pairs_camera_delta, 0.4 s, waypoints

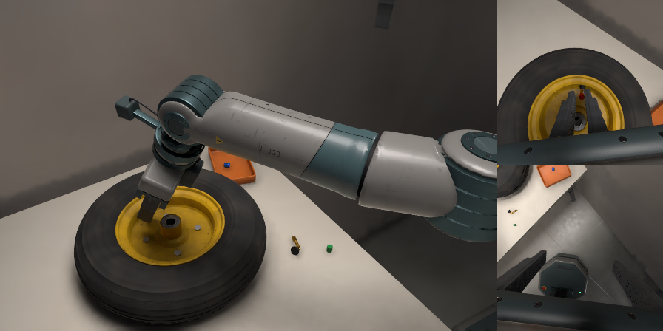R 246 -286 852, -1 77 64, 30 -61 73, 128. L -166 72 795, -37 55 75, 25 -72 65, 17. Camera 654, 1 -77 -64

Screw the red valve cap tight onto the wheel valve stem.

R: position x=+0 y=+0 z=+1 rotation rx=+0.0 ry=+0.0 rz=+0.1 | L: position x=+0 y=+0 z=+1 rotation rx=+12.9 ry=-19.2 rz=-26.4
